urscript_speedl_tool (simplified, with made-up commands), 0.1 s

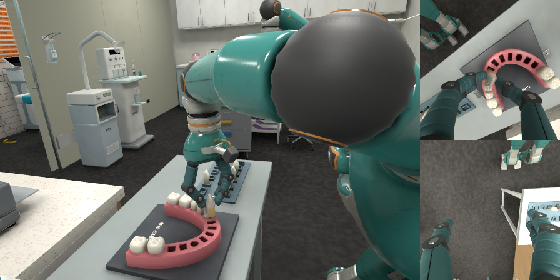R 211 139 1011, 0 100 0, -30 0 -95, 126, tips 0 -75 146, 12 74 147, -12 74 147. L -18 296 477, 0 100 0, -82 0 -58, 22, tips 0 17 146, 12 -13 146, -12 -31 147. Base. Camera 391, -2 34 94, 100 6 0

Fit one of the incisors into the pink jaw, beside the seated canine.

right: speedl(in_tool([0.000, 0.000, 0.000, 0.00, 0.00, 0.00]), a=5)
right: rq_move(0)
right: set_thumb([0.000, 0.000, 0.000])
right: set_index([0.000, 0.000, 0.000])
right: set_middle([0.000, 0.000, 0.000])
left: speedl(in_tool([-0.009, -0.002, 0.048, -0.24, -0.08, 0.00]), a=5)
left: rq_move(217)
left: set_thumb([0.000, 0.000, 0.000])
left: set_index([0.000, 0.000, 0.000])
left: set_middle([0.000, 0.000, 0.000])
set_base([0.000, 0.000, 0.00])
